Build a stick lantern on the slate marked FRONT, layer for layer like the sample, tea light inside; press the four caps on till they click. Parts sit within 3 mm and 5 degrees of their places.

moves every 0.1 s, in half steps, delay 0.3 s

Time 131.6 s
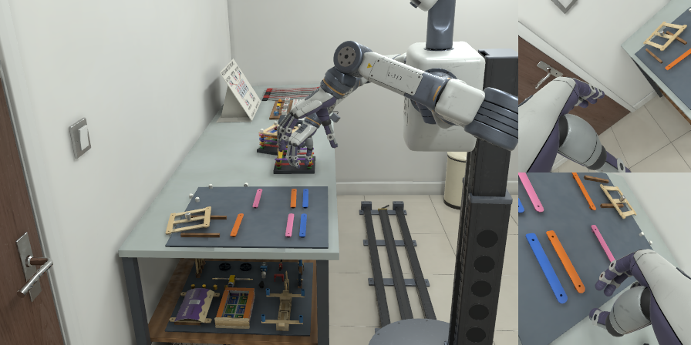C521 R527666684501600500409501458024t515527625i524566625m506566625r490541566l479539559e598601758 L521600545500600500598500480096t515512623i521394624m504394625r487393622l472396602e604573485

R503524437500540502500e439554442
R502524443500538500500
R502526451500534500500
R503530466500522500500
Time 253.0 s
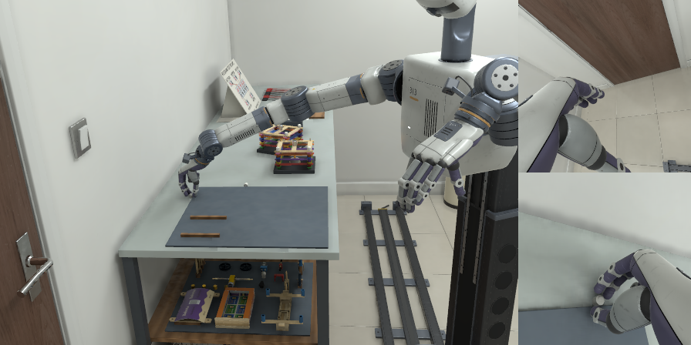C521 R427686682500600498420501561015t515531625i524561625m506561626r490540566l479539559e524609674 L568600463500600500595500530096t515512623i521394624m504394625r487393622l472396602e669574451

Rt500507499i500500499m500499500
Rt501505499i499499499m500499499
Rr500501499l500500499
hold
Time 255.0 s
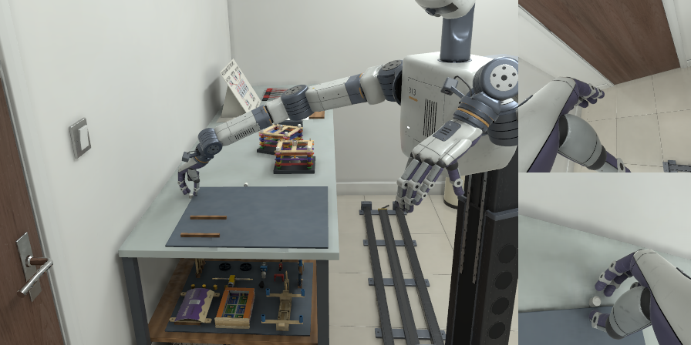C521 R427684683500600498421501561026t515524624i524566626m506566626r490541566l478539559e525608675 L567600463500600500595500530096t515512623i521394624m504394625r487393622l472396602e668574451

hold
Rt500501500
hold
R500500500500496500500
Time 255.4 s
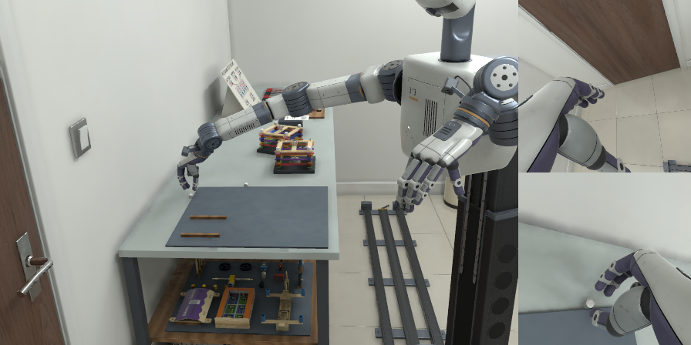C521 R427680683500600498420501561023t515528625i524566626m506566626r490541566l478539559e525606677 L567600463500600500595500530096t515512623i521394624m504394625r487393622l472396602e668574451

R500500500500492500500
R500500500500482500500
R500500500500472500500
R500500500500464500500
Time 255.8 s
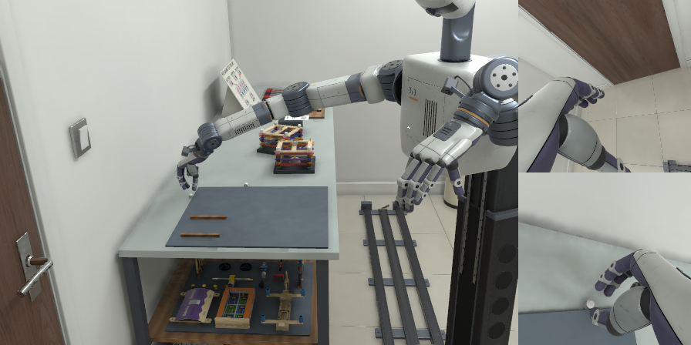C521 R427680683500600498419501559023t515528625i524566626m506566626r490541566l478539559e525606677 L567600463500600500595500530096t515512623i521394624m504394625r487393622l472396602e668574451

R502500502500462500500
R502500502500462500500
R500500500500462500500
R500500500500460500500e505500505
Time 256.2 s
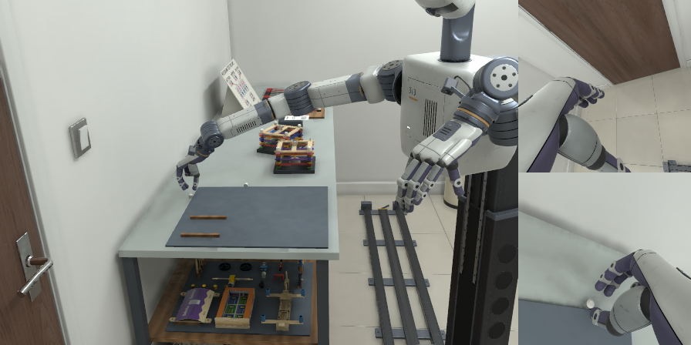C521 R427680683501600498409501542023t515528624i524566626m506566626r490541566l478539559e527606680 L567600463500600500595500530096t515512623i521394624m504394625r487393622l472396602e668574451

R500500502500460500500
R500498502500460502500
R500500500500460500500
R500500500500466500500
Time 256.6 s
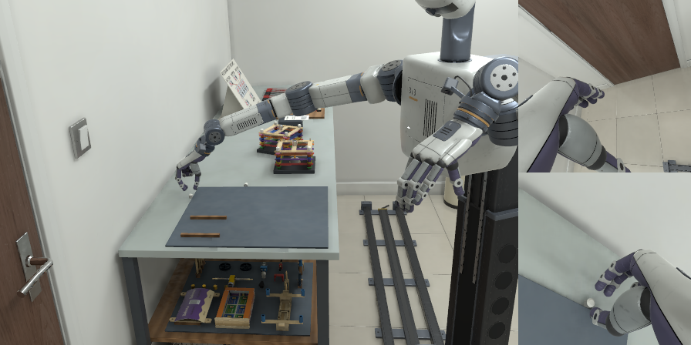C521 R427680683501600499401501515023t515528624i524566626m506566626r490541566l478539559e529607682 L567600463500600500595500530096t515512623i521394624m504394625r487393622l472396602e669574451

R500502498500476500500
R500502498500486502500
R502500500
hold
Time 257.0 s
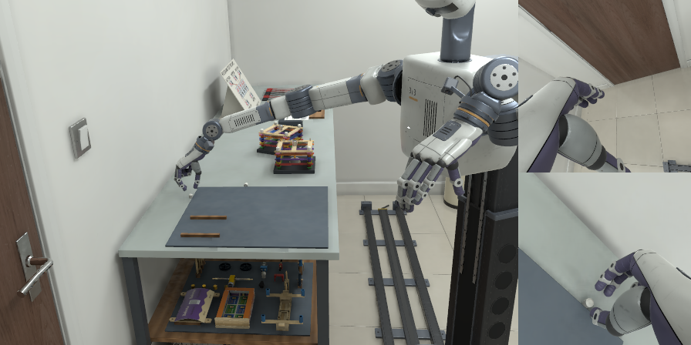C521 R427680683501600499400501490023t515528624i524566626m506566626r490541566l478539559e528609680 L567600463500600500595500530096t515512623i521394624m504394625r487393622l472396602e668574451

hold
hold
hold
hold
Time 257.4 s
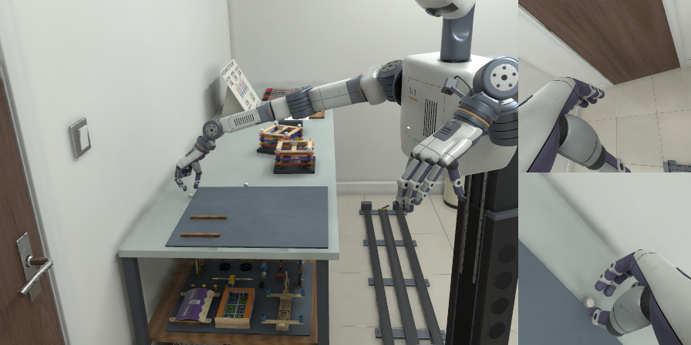C521 R427680683501600499401500486023t515528624i524566626m506566626r490541566l478539559e528610680 L567600463500600500595500530096t515512623i521394624m504394625r487393622l472396602e668574451

R498510498
R498522498500500498500
R497528495
R498528498
R500522500
R502516500
R500508500
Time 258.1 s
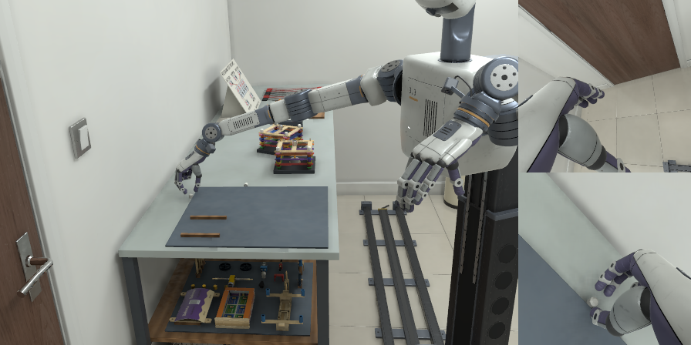C521 R427684682501600499401501486023t515528624i524566626m506566626r490541566l478539559e527611677 L567600463500600500595500530096t515512623i521394624m504394625r487393622l472396602e668574451

hold
hold
Rt500504500i500494500m500494500
hold
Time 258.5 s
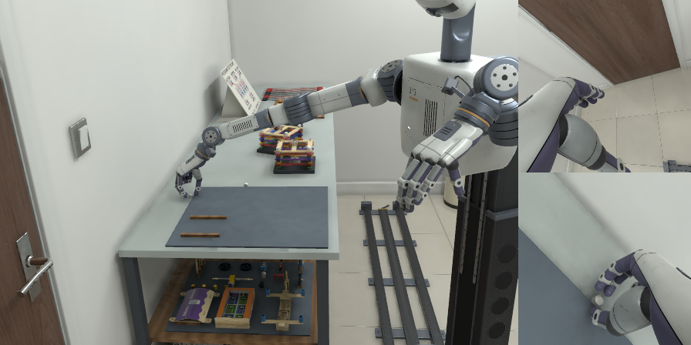C521 R427686683501600499401501486022t515529624i524566626m506566626r490541566l478539559e526613674 L568600463500600500595500530096t515512623i521394624m504394625r487393622l472396602e668574451

Rt500505500i500494500m500494500
Rt500506500i500494500m500494500
Rt500506500i500494500m500494500
Rt500507499i500494499m500494499
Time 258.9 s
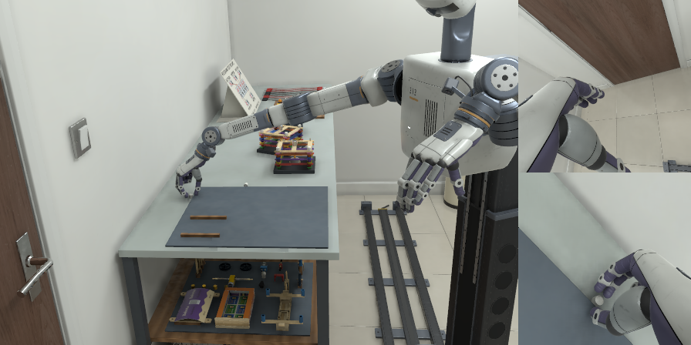C521 R427686682502600499401501486018t515529625i524562626m506562626r490541566l478539559e525613674 L568600463500600500595500530096t515512623i521394624m504394625r487393622l472396602e668574451

R498508500t500508499i500499499m500499499
Rt500508499
Rt500504499i499498500m500498499
Rr500500499l501500499
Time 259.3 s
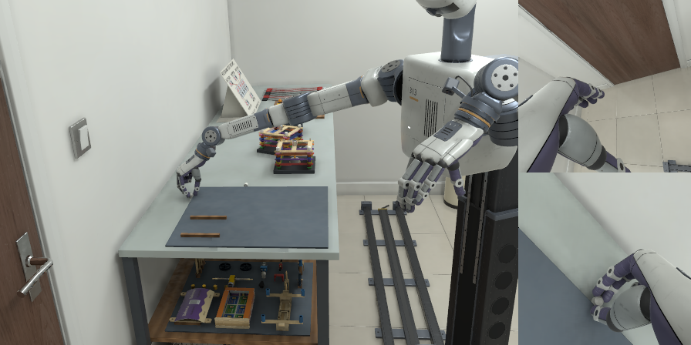C521 R427686682501600499401501486009t515532625i524556626m507556626r490541566l478539559e525613674 L568600463500600500595500530096t515512623i521394624m504394625r487393622l472396602e668574451

hold
hold
hold
Rt500503499i500499499m500499500
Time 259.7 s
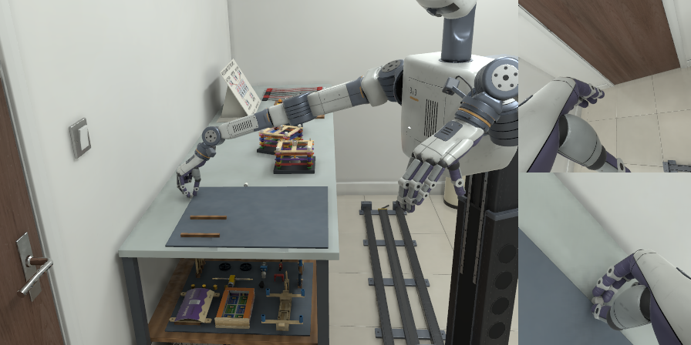C521 R427686682501600499401501486008t515533625i524556626m507556626r490541566l478539559e525613674 L568600463500600500595500530096t515512623i521394624m504394625r487393622l472396602e668574451

Rt500501500i500499500
Rt500499500i500501500m500501500
Rt500497500i500503500m500503500
Rt500494500i500505500m500505500
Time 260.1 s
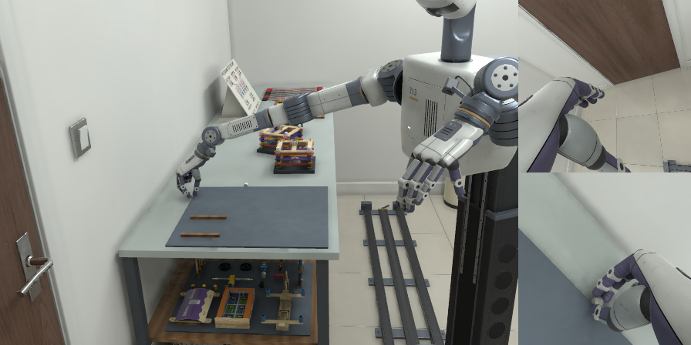C521 R427686682501600499401501486008t515533625i524555626m507556626r490541565l479539558e525613674 L568600463500600500595500530096t515512623i521394624m504394625r487393622l472396602e668574451

Rt500491499i500512499m500511499r500500501l500500501
Ri500509500m500508500
Rt501491500i500505500m500505500
R502502500t501492501
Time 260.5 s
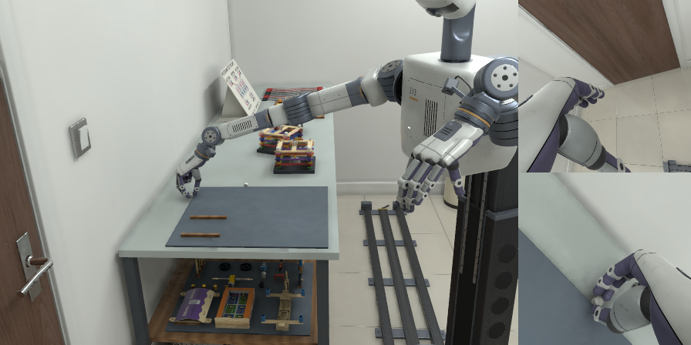C521 R426686682501600499401501486013t515532624i524559626m507559626r490541565l479539558e525613673 L567600463500600500595500530096t515512623i521394624m504394625r487393622l472396602e668574451

R502490500
R500478502
R498466500t500503501
R500466500t500506500
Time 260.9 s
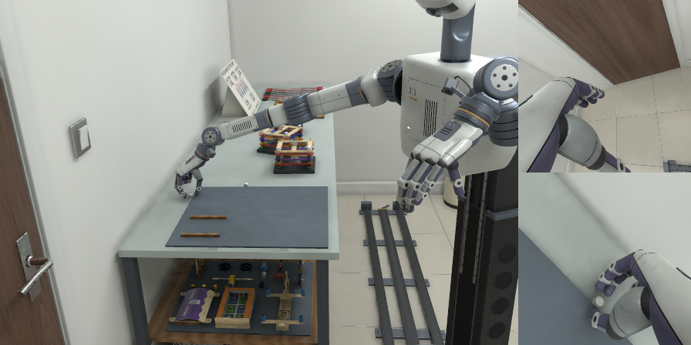C521 R427687682502600499401501486027t515524624i524566626m507566626r490540566l479539559e525613674 L567600463500600500595500530096t515512623i521394624m504394625r487393622l472396602e668574451

R502478500
Rt500504500
hold
hold
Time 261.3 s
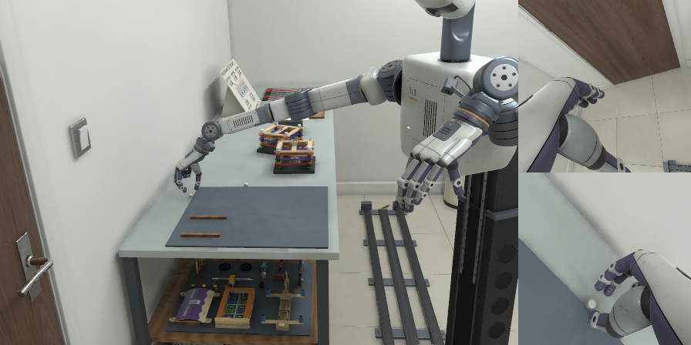C521 R427681682501600499401501486026t515525625i524566626m507566626r490540566l479539559e527610678 L567600463500600500595500530096t515512623i521394624m504394625r487393622l472396602e668574451

hold
Rt499499500i500502500m499499499
Rt499491501i499512502m499491494
Rt499476502i497526502m498479476
Rt500466499i494532499m500478459
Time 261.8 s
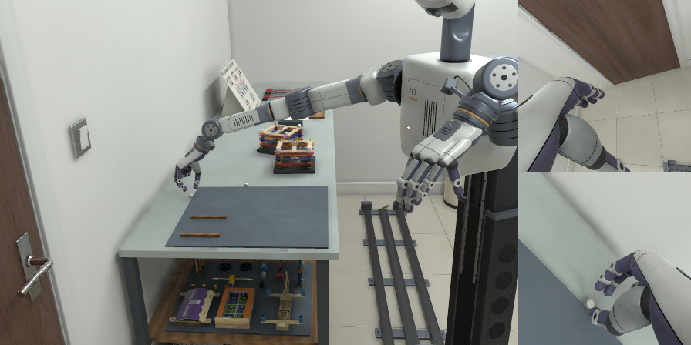C521 R427680683501600499401501486023t516528625i524566626m507566626r490540566l479539559e528610679 L567600463500600500595500530096t515512623i521394624m504394625r487393622l472396602e668574451

Rt501468497i495528496m500488463
Ri496516496m501497476
Rt500491498i496507498m501501488
Rm500500493
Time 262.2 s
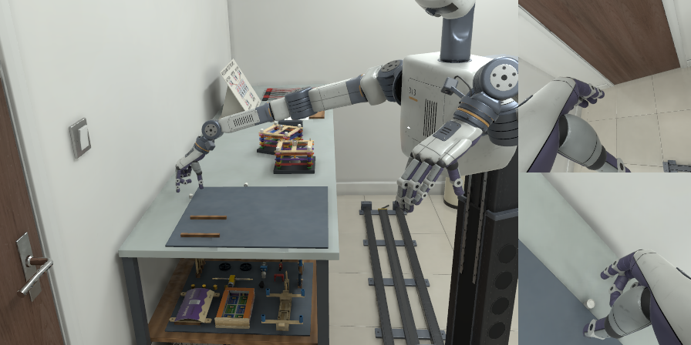C521 R427680683501600499401501486052t515502626i520594627m505543593r490540566l479539559e528610679 L567600463500600500595500530096t515512623i521394624m504394625r487393622l472396602e668574451

hold
R500500500500504502500t500511501i499489501
R500500500500508502500i500483501
R500500500497518504500t500515501i500484501
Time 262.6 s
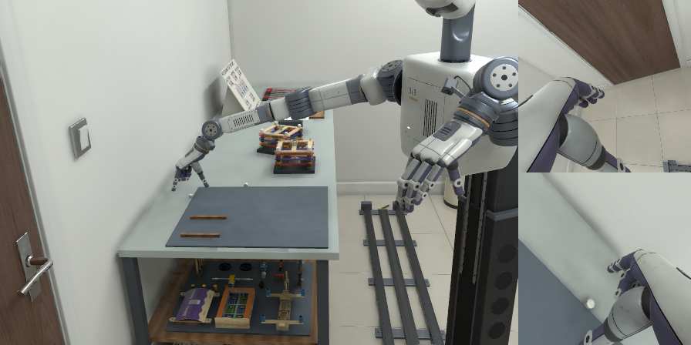C521 R427680682501600499401501486071t515488623i515605624m506543575r490540566l479539559e528610679 L567600463500600500595500530096t515512623i521394624m504394625r487393622l472396602e668574451

R502500502497528505500t500512500i500487500e512484523
R502500502494536507500t500513500i500486500
R502500500494540507500t500513500i500487500
R502500498494540507500t500512500i500488500
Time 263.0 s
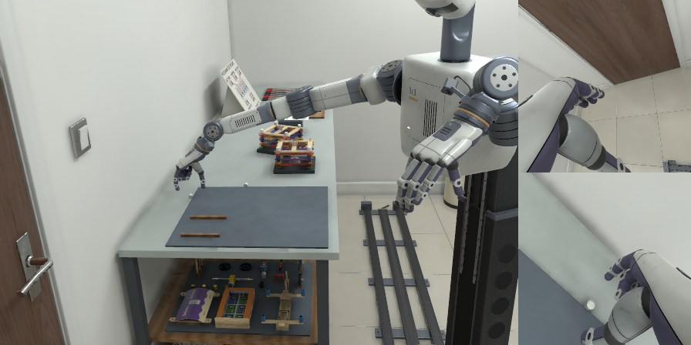C521 R426680682499600498400499495050t515501624i515588625m506543574r490540566l479539559e529609681 L567600463500600500595500530096t515512623i521394624m504394625r487393622l472396602e668574451

R502500500494540507500t500510500i500489500
R502500500492542507500t500509500i500496500
R502500500492542507500t500509500i500495500
R502500500494542509500t500499500i500498500
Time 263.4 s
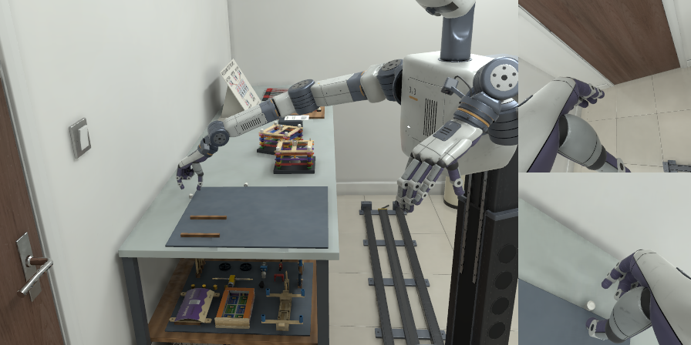C521 R427680683493600495403494522027t515516624i515573625m506543574r490540566l479539559e531606685 L567600463500600500595500530096t515512623i521394624m504394625r487393622l472396602e669573451

R502502500494542509500t500498500i500496500m500501499r500500499l500500499
R502502500494540507500t500501500i500499500m500501500r500499500l501500500
R502502498492540507500m500500499r500500499
R500500498492540507500t500502500i500499500m500500501r500500501l500500501
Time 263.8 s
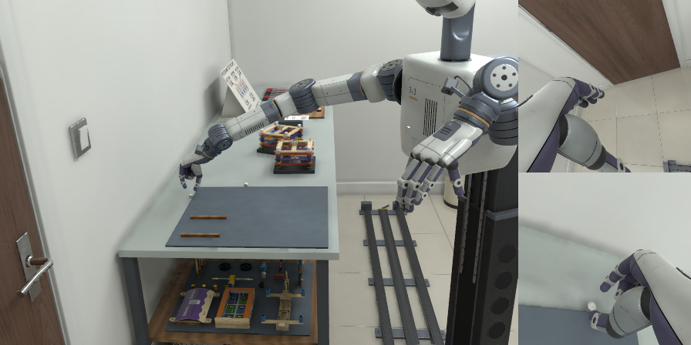C521 R427680682486599494414491550018t515523625i515568625m506543574r490540566l479539559e532606686 L567600463500600500595500530096t515512623i521394624m504394625r487393622l472396602e669573451

R500500498494542507500t500501500i500498500m501500500r500501500l500500499
R502500498494542507500t500501500i499500500m500500501r500500501l500500501e484506480
R502502500494542507500t500503500i500499500m500500499r500500499l500500499
R502500500494540507500i500501500m500500501r500500501l500500501
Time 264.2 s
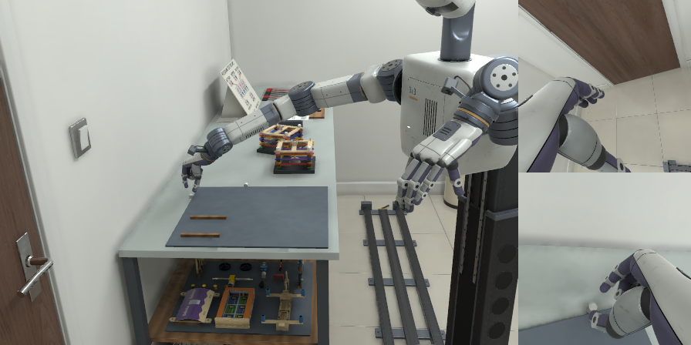C521 R427680682479598494431490572016t515524625i515567625m506543574r490540566l479539559e531608684 L567600463500600500595500530096t515512623i521394624m504394625r487393622l472396602e669573451

R502502498494540507500
R502502498494540507500m500500501
R500502498494540507500
R500500498494540507500i500499500
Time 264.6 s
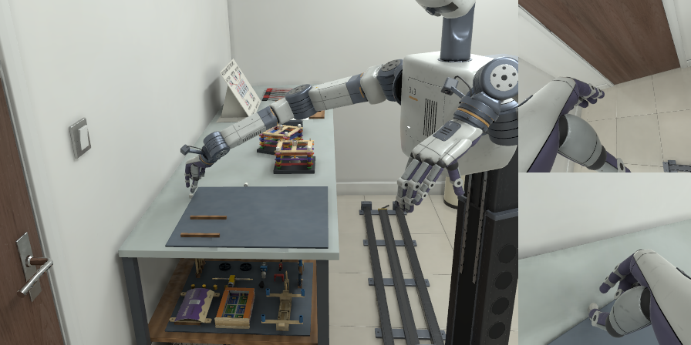C521 R427680683473596497456490589014t515527625i515567625m506543574r490540566l478539559e528609680 L567600463500600500595500530096t515512623i521394624m504394625r487393622l472396602e669573451

R500500498494540507500
R502500498494540507500
R502502498494540507500
R502500498495534505500e480498461
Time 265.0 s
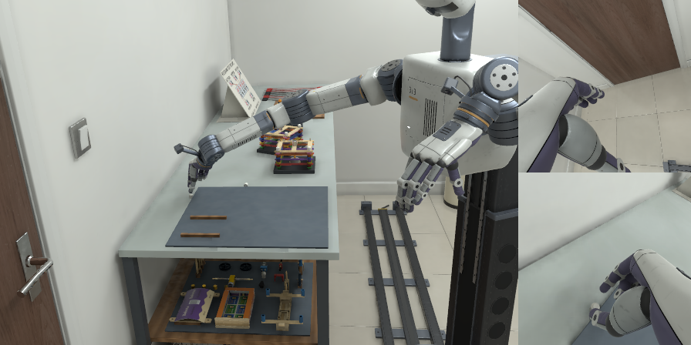C521 R427680682467595502483492598014t515527625i515567626m506543574r490540567l478539560e525612674 L567600463500600500595500530096t515512623i521394624m504394625r487393622l472396602e669573451

R500500498497524504500
R500500500498514502500
hold
R500500500
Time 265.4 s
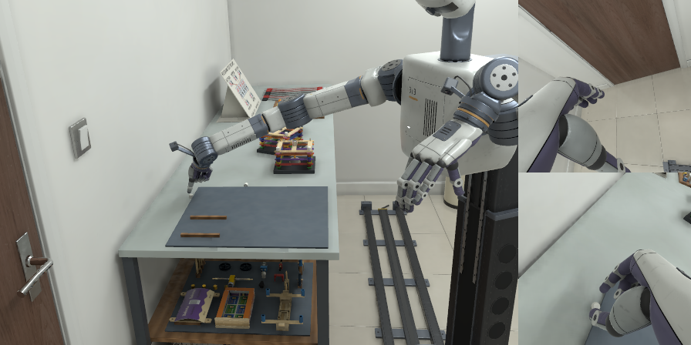C521 R427680682464593507509496600013t515527625i516567626m506543574r490541567l478539560e521613666 L567600463500600500595500530096t515512623i521394624m504394625r487393622l472396602e669573451

hold
Rt500501500i500499500
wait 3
R500510500
R500520500
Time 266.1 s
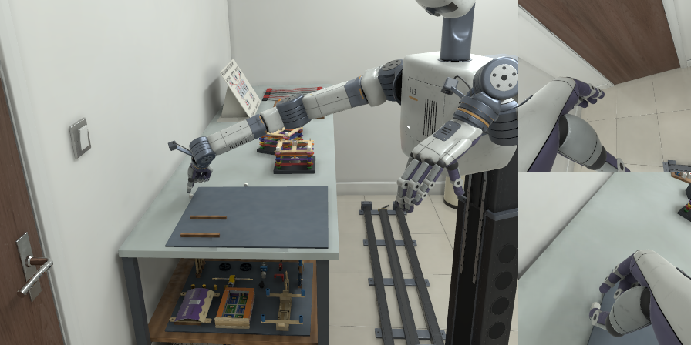C521 R427680682464593508513497599012t515528625i516566626m506543574r490541567l478539560e520612663 L567600463500600500595500530096t515512623i521394624m504394625r487393622l472396602e669573451

R500528500
R500526500
R498522500
R500516500
hold
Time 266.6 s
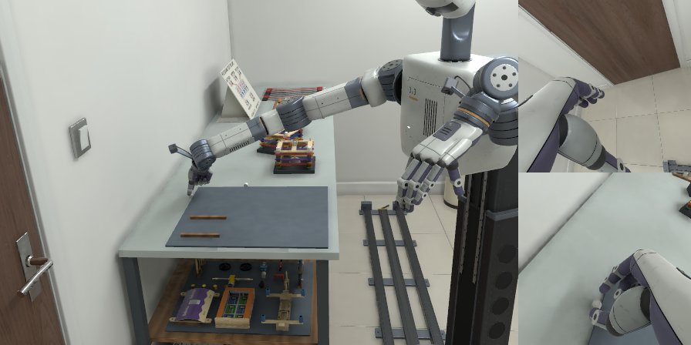C521 R427684682464593508513497599012t515528625i516566626m506543574r490541567l478539560e520614661 L567600463500600500595500530096t515512623i521394624m504394625r487393622l472396602e669573451

hold
R500500502
Rt500505500i500495500
hold
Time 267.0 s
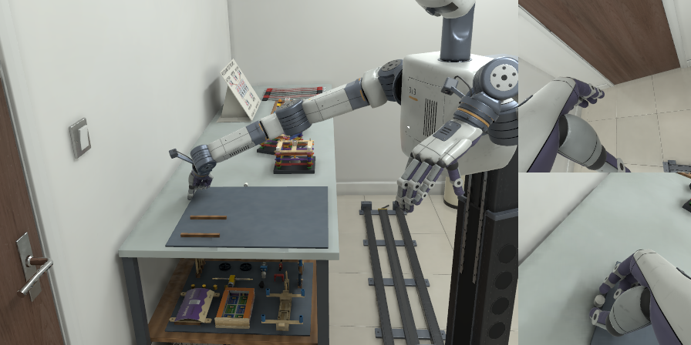C521 R427687682464593507513497599012t515528625i516566626m506543574r490541567l478539560e519616658 L567600463500600500595500530096t515512623i521394624m504394625r487393622l472396602e669573451

Rt500505500i500495500
Rt499505500i500494500
Rt499505500i500494500
Rt499501500i500497500
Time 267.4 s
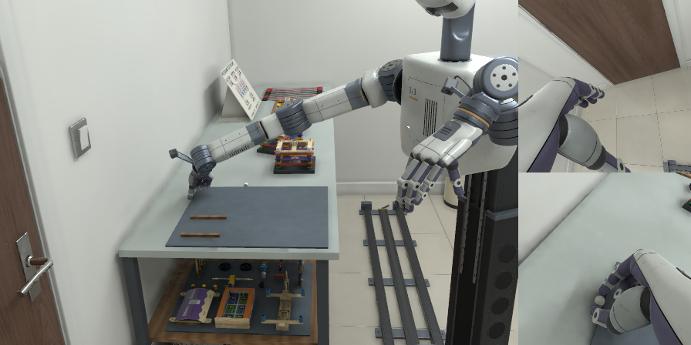C521 R427687682464593508513497599007t515531625i516563626m506543574r490541567l478539560e519616658 L567600463500600500595500530096t515512623i521394624m504394625r487393622l472396602e669573451

Rt500502499i500497499m500500499r500500499l501500499
Rm500500498r500500498l501500498
Rt501503499r500500497
Rm500500498
